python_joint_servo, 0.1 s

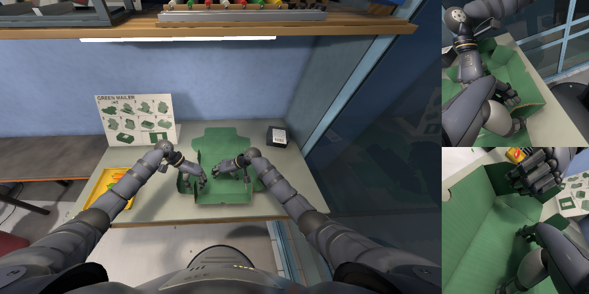R joints 25 12 -35 78 55 -69 -58, 497 -26 14, 2 1 -100, 12 99 2, 96, tips 17 -12 122, 21 105 124, 3 113 124, -13 107 122, -28 103 103. L joints 28 28 -37 87 80 -89 -47, 411 114 81, -38 -2 -92, -6 100 0, 27, tips 16 -25 124, 21 -67 125, 4 -68 125, -13 -68 121, -27 -67 109. Torso joints 798. Base. Head 0 50. Camera 124 0 705, 64 0 -77, 0 -100 0
right.servo_j([0.444, 0.215, -0.617, 1.354, 0.953, -1.210, -1.011])
right.gripper.move(0.096)
right.move_thumb(0.017, -0.012, 0.122)
right.move_index(0.021, 0.105, 0.124)
right.move_middle(0.003, 0.113, 0.124)
right.move_ring(-0.013, 0.107, 0.122)
right.move_little(-0.028, 0.103, 0.103)
left.servo_j([0.485, 0.492, -0.643, 1.523, 1.402, -1.556, -0.822])
left.gripper.move(0.027)
left.move_thumb(0.016, -0.025, 0.124)
left.move_index(0.021, -0.067, 0.125)
left.move_middle(0.004, -0.068, 0.125)
left.move_ring(-0.013, -0.068, 0.121)
left.move_little(-0.027, -0.067, 0.109)
torso.move(0.798)
base.move(0.000, 0.000, 0.000)
head.move(-0.001, 0.874)

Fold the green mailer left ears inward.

right.servo_j([0.440, 0.210, -0.623, 1.318, 0.950, -1.203, -1.022])
right.gripper.move(0.092)
right.move_thumb(0.019, -0.008, 0.123)
right.move_index(0.021, 0.106, 0.124)
right.move_middle(0.005, 0.100, 0.127)
right.move_little(-0.028, 0.104, 0.102)
left.servo_j([0.490, 0.489, -0.644, 1.513, 1.403, -1.558, -0.826])
left.move_thumb(0.015, -0.025, 0.125)
left.move_middle(0.004, -0.067, 0.125)
left.move_ring(-0.013, -0.069, 0.121)
left.move_little(-0.027, -0.071, 0.109)
torso.move(0.797)
